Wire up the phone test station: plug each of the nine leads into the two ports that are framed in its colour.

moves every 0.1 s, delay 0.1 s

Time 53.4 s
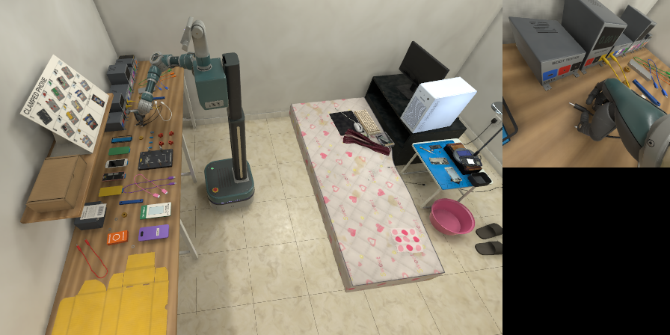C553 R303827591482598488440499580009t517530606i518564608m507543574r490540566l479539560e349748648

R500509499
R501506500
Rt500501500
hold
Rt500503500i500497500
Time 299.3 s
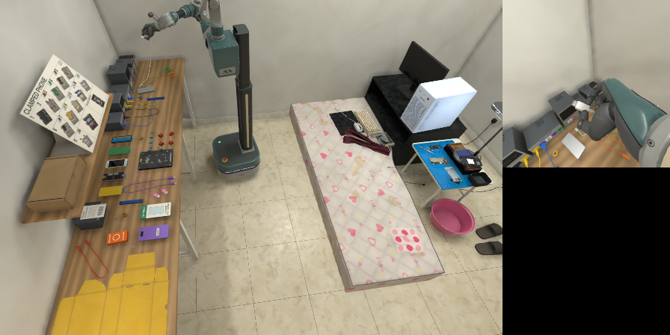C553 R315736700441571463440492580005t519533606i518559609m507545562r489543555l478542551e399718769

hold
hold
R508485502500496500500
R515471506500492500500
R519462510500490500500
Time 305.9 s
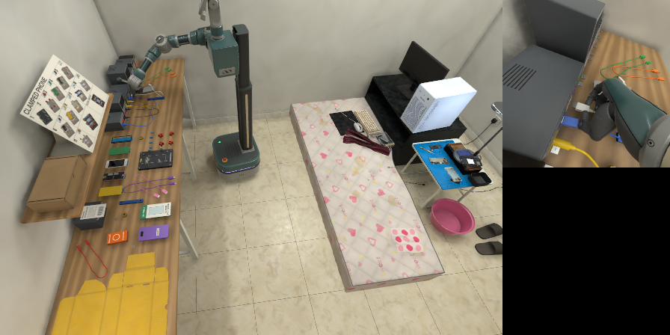C553 R280821659465593493494505600005t518533607i518559610m507545562r489543555l478542551e349739691

hold
hold
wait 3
R499499499500500501500
R498499499499500502500
R497499498
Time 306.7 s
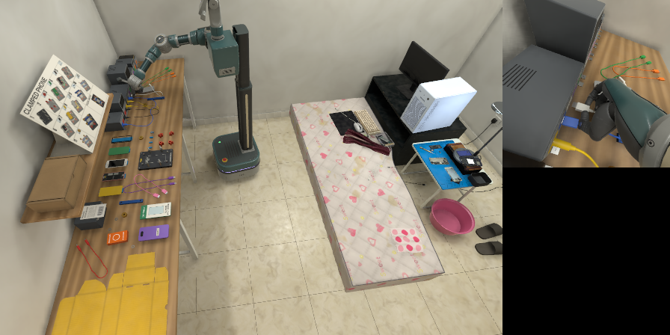C553 R279821659464593493494505600005t518533607i518559610m507545562r489543555l478542551e349739691

R496499498500501502500
R496499498500502501500
R497499499500503501500t502510495i503487492m500500501
R498500499t502512494i503485491
Rt503514493i504483490
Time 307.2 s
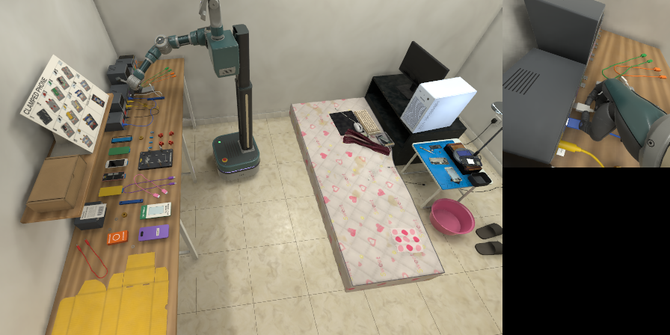C553 R277821658462592494497506600004t517533606i520559610m507545563r489543555l478542551e349740689

Rt503515492i502482488
Rt504517491i503480487
Rt504519489i505478485
hold
Rt504519489
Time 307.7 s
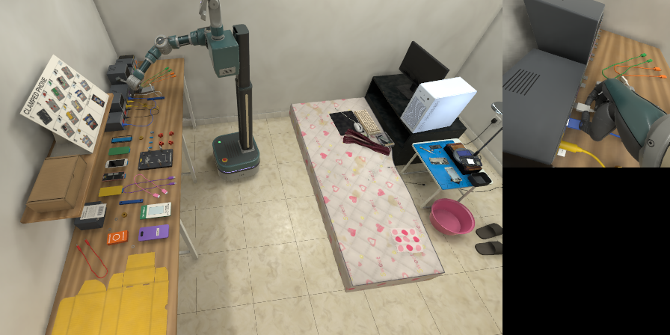C553 R277821658462592493497506600005t516533606i518559610m507545563r489543555l478542551e349740689

hold
hold
R498500499501501500500t505522487i506476482
R496500499502503500500t506527482i507472477
R494500498503504500500t506528481i507472476
R493500498503503500500
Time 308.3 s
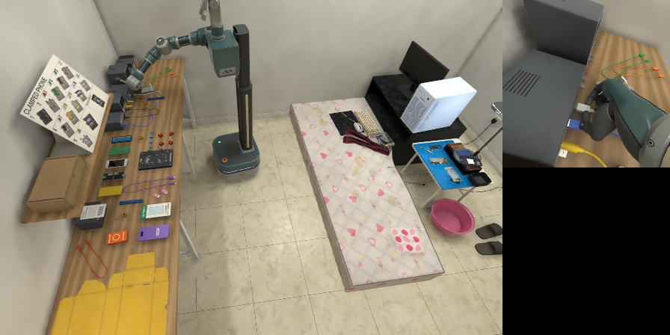C553 R277821658462592496500504600004t515534606i518559610m507545563r489543555l478542551e349741685

R494500499502502501500
hold
R497498501
hold
hold
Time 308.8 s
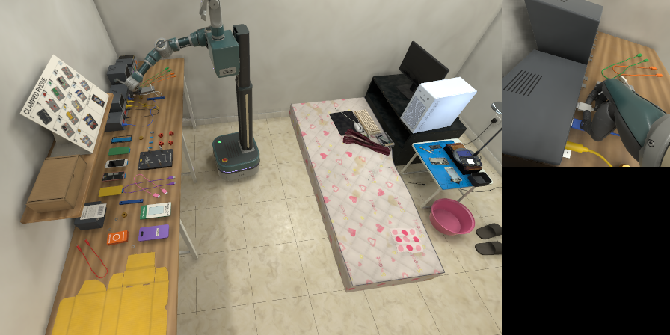C553 R276821658462592498501502600003t515535605i518560610m507545563r489543555l478542551e350742683

hold
hold
hold
hold
hold
